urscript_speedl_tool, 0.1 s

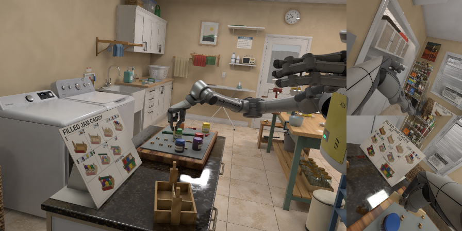R 37 356 1232, -5 100 0, -99 -5 -11, 0, tips 18 45 133, 18 57 135, 7 47 70, -11 45 61. L 220 30 468, -76 34 56, 65 40 64, 104, tips 9 10 133, 25 -112 135, 6 -113 135, -11 -113 131. Base. Camera 1465, 2 23 97, 100 -9 0

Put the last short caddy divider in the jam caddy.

speedl(in_tool([0.165, 0.021, -0.001, 0.00, -0.01, -0.67]), a=5) # right
rq_move(255) # right
set_thumb([0.000, 0.000, 0.000]) # right
set_index([0.000, 0.000, 0.000]) # right
set_middle([0.000, 0.000, 0.000]) # right
set_ring([0.000, 0.011, -0.005]) # right
speedl(in_tool([0.000, 0.000, 0.000, 0.00, 0.00, 0.00]), a=5) # left
rq_move(0) # left
set_thumb([0.000, 0.000, 0.000]) # left
set_index([0.000, 0.000, 0.000]) # left
set_middle([0.000, 0.000, 0.000]) # left
set_ring([0.000, 0.000, 0.000]) # left
set_base([0.000, 0.000, 0.00])
